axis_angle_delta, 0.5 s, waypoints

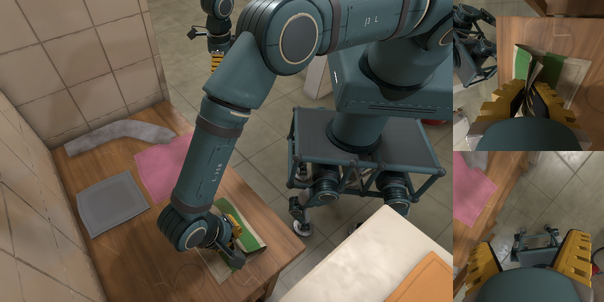R 518 21 757, 0 0 -100, 0 -100 0, 87. L 419 509 627, -35 -33 -88, 63 61 -48, 1. Camera 367 764 1231, 12 -64 -76, -99 -16 -3

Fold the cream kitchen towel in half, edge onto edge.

left position: 2.7 2.9 -3.2; rotation: 0.67 -0.75 0.00 11.5; gripper: 0.1
